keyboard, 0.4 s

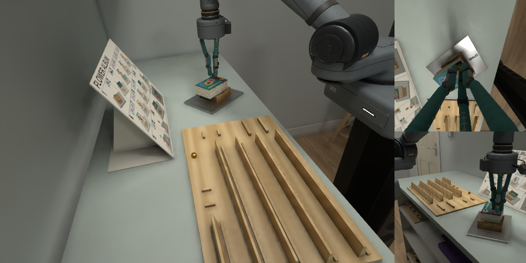R 31 362 909, 0 100 0, 59 0 81, 14. Camera 461, -5 58 82, 100 9 0

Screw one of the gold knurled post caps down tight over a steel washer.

> d1 e27 x14
